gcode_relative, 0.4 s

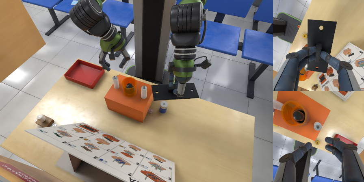R 458 -45 191, 4 -6 -100, 41 -91 7, 35, tips 0 -27 146, 12 26 147, -12 25 146. L 523 209 212, -4 -2 -100, 94 33 -4, 7, tips 0 12 143, 12 -12 145, -12 -12 145. Base. Camera 888 181 693, -54 -17 -82, -28 96 -2

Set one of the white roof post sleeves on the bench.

T1 G91 G1 X21.8 Y9.4 Z-47.5 A-0.4 B0.2 C8.3 S35.4
T2 G91 G1 X6.8 Y94.0 Z-58.0 A0.1 B0.2 C15.0 S0.0
